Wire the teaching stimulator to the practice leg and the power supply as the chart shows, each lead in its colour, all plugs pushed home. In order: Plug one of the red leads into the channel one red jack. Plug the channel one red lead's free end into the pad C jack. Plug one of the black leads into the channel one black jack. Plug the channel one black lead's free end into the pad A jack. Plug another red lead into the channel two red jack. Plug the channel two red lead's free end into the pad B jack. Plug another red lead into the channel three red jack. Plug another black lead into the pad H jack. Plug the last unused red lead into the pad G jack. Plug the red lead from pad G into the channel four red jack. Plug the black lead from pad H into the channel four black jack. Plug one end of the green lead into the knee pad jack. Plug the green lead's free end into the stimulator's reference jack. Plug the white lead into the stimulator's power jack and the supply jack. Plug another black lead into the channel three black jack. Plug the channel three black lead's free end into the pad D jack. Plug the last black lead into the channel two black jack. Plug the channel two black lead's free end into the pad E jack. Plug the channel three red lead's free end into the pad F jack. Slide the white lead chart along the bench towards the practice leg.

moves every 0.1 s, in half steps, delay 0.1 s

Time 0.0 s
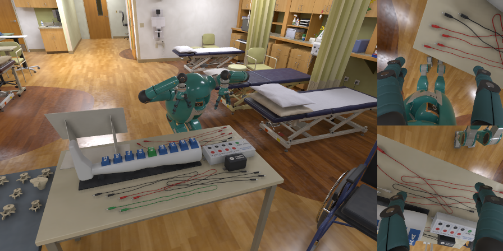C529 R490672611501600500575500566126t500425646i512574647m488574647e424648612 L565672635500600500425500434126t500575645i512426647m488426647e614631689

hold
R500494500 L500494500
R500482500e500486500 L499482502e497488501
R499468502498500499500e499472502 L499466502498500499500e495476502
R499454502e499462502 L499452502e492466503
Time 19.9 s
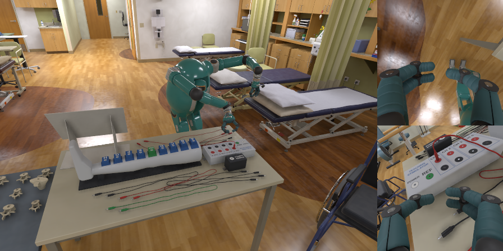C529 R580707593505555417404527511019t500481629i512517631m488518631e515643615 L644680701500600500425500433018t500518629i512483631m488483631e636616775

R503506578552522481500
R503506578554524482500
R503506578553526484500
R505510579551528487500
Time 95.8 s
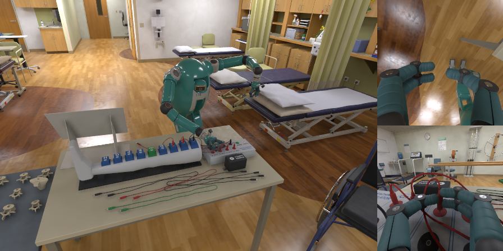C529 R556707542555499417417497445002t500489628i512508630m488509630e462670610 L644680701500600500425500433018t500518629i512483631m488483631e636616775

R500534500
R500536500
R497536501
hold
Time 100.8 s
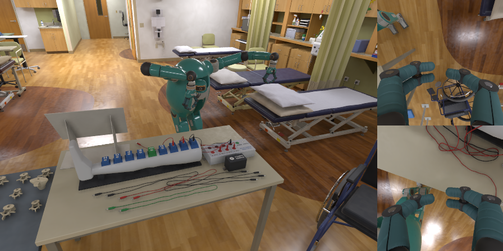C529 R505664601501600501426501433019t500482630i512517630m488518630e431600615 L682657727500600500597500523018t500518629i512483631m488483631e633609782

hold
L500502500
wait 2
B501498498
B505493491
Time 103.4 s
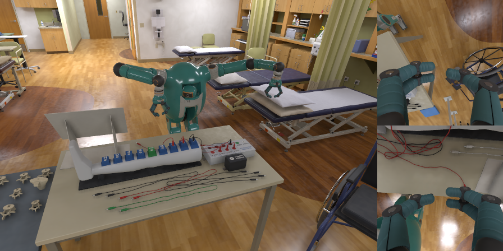C529 R453664571500600501409501458019t500482630i512517630m488518630e388599606 L660657639500600500600500493018t500518629i512483631m488483631e630609707

B505493491
B505492490
B506492490
B506492489
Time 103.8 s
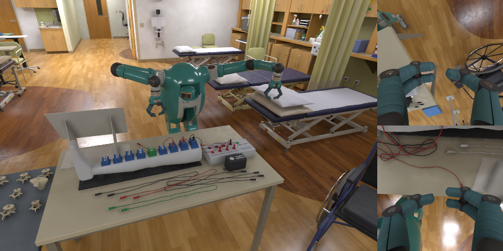C529 R449664569500600501408501460019t500482630i512517630m488518630e384599606 L657657632500600500600500490018t500518629i512483631m488483631e629609701

B506492489
B506492488
B506491488
B506491488
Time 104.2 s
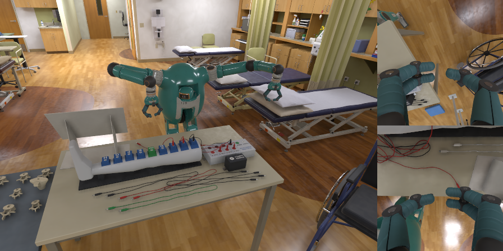C529 R441664567500600501407501464019t500482630i512517630m488518630e378599606 L652657621500600500599500486018t500518629i512483631m488483631e626609690

B506491489
B506492489
B506492489
B505492489
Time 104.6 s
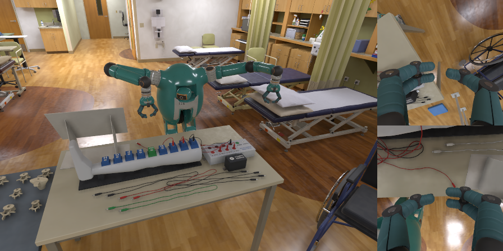C529 R435664565501600501406501467019t500482630i512517630m488518630e374599606 L648657613500600500599500483018t500518629i512483631m488483631e624609684

B505493490
B505493491
B505493491
B504494492
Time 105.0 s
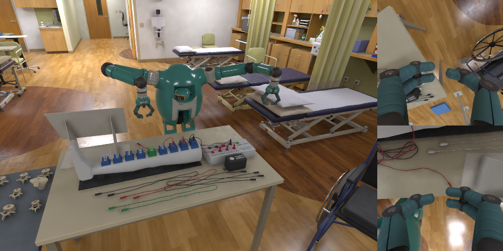C529 R430664563501600501405501470019t500482630i512517630m488518630e369599606 L643657605500600500598500481018t500518629i512483631m488483631e622609676

B503495493
B503496494
B503497495
B502497496
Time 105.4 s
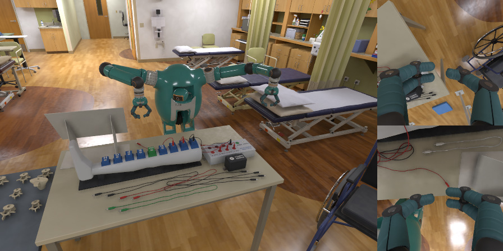C529 R425664563501600501404501472019t500482630i512517630m488518630e366599607 L640657599500600500598500478018t500518629i512483631m488483631e620609671

B501498497
B501499498
hold
hold
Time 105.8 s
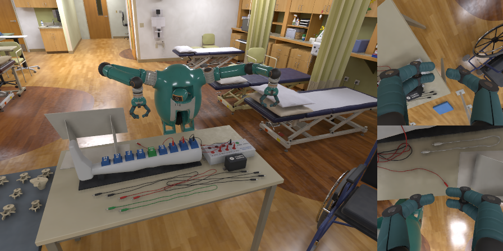C529 R424664562501600501404501472019t500482630i512517630m488518630e365599607 L639657597500600500597500478018t500518629i512483631m488483631e619609669

B500499500
B501499499
B501499498
B501498498
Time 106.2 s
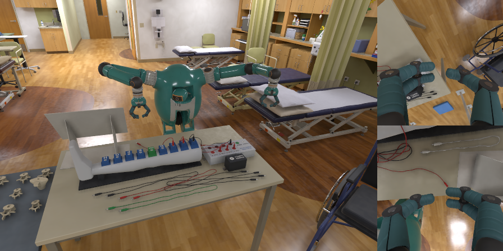C529 R424664562501600501404501473019t500482630i512517630m488518630e364599607 L639657597500600500597500477018t500518629i512483631m488483631e619609668

B501498498
B501498498
B501498497
B502498497
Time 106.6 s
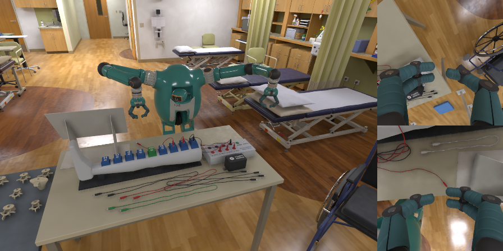C529 R422664562501600501404501473019t500482630i512517630m488518630e363599607 L638657595500600500597500477018t500518629i512483631m488483631e618609667

B502497496
B502497496
B502497496
B503497496
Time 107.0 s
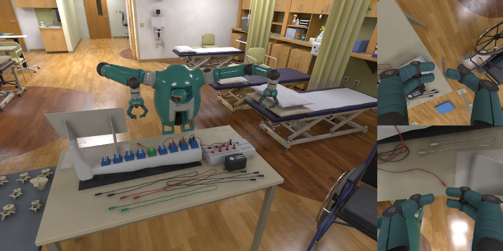C529 R420664561501600501403501474019t500482630i512517630m488518630e362599607 L636657592500600500597500476018t500518629i512483631m488483631e617609664

B503496495
B503496495
B502496495
B502496494
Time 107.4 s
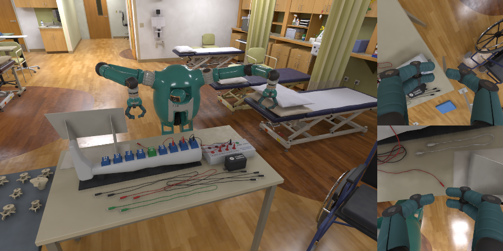C529 R417664560501600501403501476019t500482630i512517630m488518630e359599607 L633657588500600500597500474018t500518629i512483631m488483631e616609661

B503496494
B503496494
B503496494
B503496494
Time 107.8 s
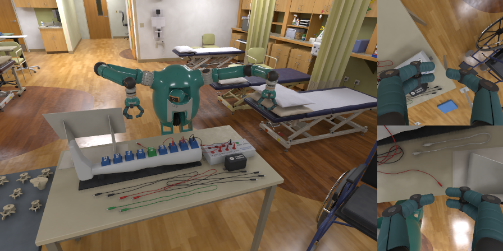C529 R414664560500600501403501478019t500482630i512517630m488518630e357599608 L630657584500600500596500473018t500518629i512483631m488483631e614609657

B503496494
B503495494
B503495494
B503496495
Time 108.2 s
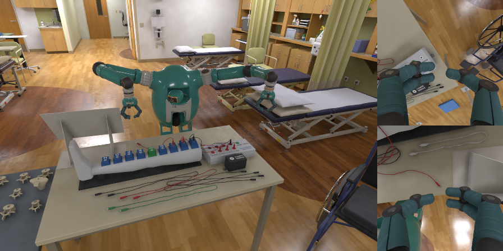C529 R410664560500600501402501479019t500482630i512517630m488518630e354599609 L627657579500600500596500471018t500518629i512483631m488483631e613609653

B503496495
B503496494
Ri500501501 B503496494
B503496494
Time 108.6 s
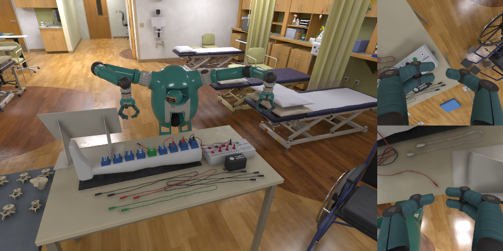C529 R407664559500600501402501481019t500482630i512517630m488518630e352599609 L624657575500600500595500469018t500518629i512483631m488483631e611609649

B503496495
B503496495
B503496495
B503496495
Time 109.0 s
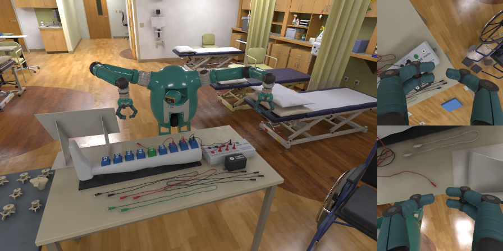C529 R404664559500600501402501483019t500482630i512518631m488518630e349599609 L621657571500600500595500468018t500518629i512483631m488483631e609609645

B502497495
Ri500500499 B502497496
B502497496
B502497497
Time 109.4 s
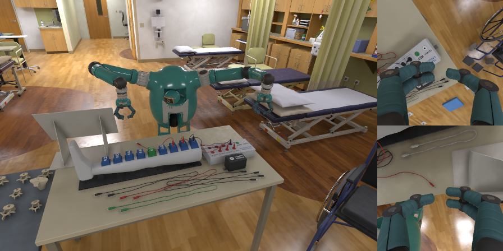C529 R401664558500600501401501484019t500482630i512517631m488518630e347599610 L618657568500600500594500466018t500518629i512483631m488483631e607609641

B502498497
B502498497
B501498497
B501498498
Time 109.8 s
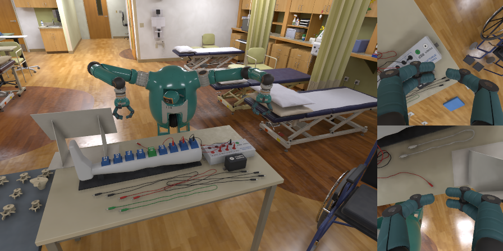C529 R399664558500600501401501485019t500482630i512517630m488518630e346599610 L617657565500600500594500465018t500518629i512483631m488483631e606609639

B501499498
hold
Ri500500501 B500499499
hold
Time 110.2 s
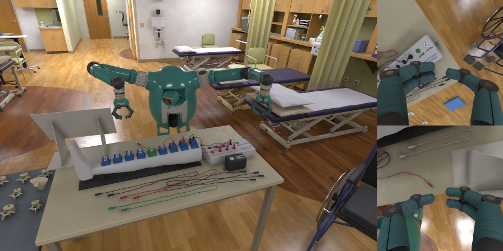C529 R398664558500600501401501485019t500482630i512517630m488518630e345599610 L616657564500600500594500465018t500518629i512483631m488483631e606609638

hold
B501499499
B502498497
Ri500500499 B503497495
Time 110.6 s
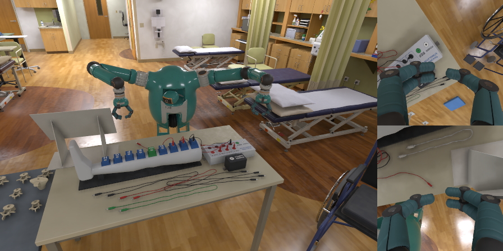C529 R397664558500600501401501486019t500482630i512517631m488518630e344599611 L615657564500600500594500465018t500518629i512483631m488483631e605609637

B503496494
B504494493
Ri500501500 B504493491
B505493490
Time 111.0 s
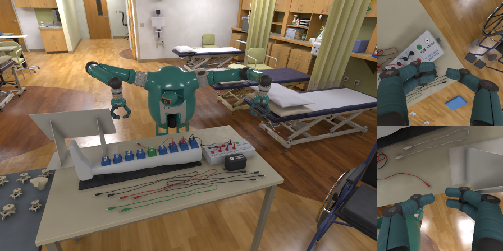C529 R393664558500600501401501488018t500482630i512516630m488518630e342599611 L611657559500600500593500463018t500518629i512483631m488483631e603609633

B506493490
Ri500502501 B506492489
B506491489
B505492489
